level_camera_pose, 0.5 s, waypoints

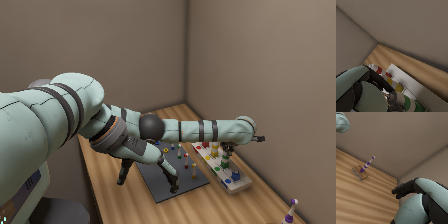R -45 381 350, 0 100 0, 99 0 -10, 81, tips 13 -10 103, 18 89 104, 3 90 105. L 211 683 772, 0 100 0, 27 0 -96, 11, tips 13 -23 104, 13 -56 105, 6 -38 53. Base. Camera 1586, -1 54 84, 100 2 0
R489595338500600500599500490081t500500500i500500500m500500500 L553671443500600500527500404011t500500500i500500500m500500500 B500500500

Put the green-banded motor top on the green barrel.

R489595337 L553671443500600500480500402000t501487496i502512496
